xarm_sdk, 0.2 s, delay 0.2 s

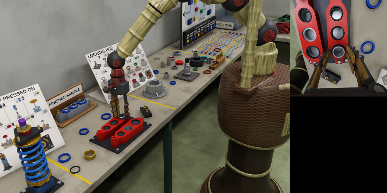R 384 588 65, 0 1 -100, 97 25 0, 52. Base. Camera -621 1229 799, 69 -54 -48, -64 -77 -5
arm.set_servo_cartesian([384.2, 588.0, 64.6, 180.0, -0.3, 104.4])
arm.set_gripper_position(337)
base.move(0.0, 0.0, 0.0)

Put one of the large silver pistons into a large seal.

arm.set_servo_cartesian([384.4, 587.4, 82.0, 180.0, -0.4, 104.4])
arm.set_gripper_position(312)
base.move(-0.1, -0.1, 0.0)
